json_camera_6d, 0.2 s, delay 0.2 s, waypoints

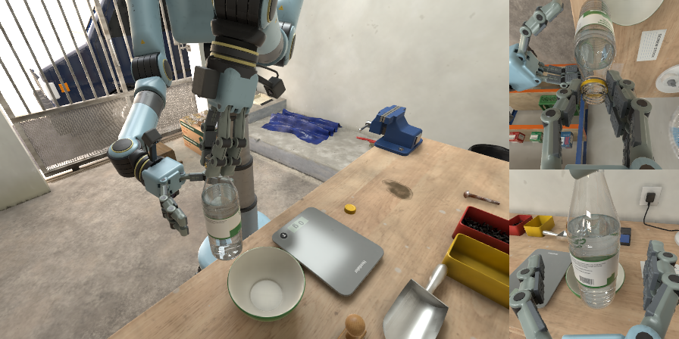R -77 62 464, 84 38 -38, -54 49 -68, 104. L -64 -7 400, -23 91 35, 61 42 -68, 27. Camera 520, -4 -83 -56
{"right": {"position": [-0.077, 0.062, 0.464], "rotation": [0.072, -0.780, -0.622, -0.538, 0.494, -0.682], "gripper": 0.104}, "left": {"position": [-0.064, -0.007, 0.400], "rotation": [0.761, -0.061, 0.646, 0.607, 0.418, -0.676], "gripper": 0.027}}

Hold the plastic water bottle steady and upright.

{"right": {"position": [-0.051, 0.074, 0.452], "rotation": [0.087, -0.781, -0.618, -0.538, 0.485, -0.689], "gripper": 0.050}, "left": {"position": [-0.064, -0.008, 0.400], "rotation": [0.759, -0.057, 0.648, 0.608, 0.418, -0.675], "gripper": 0.022}}
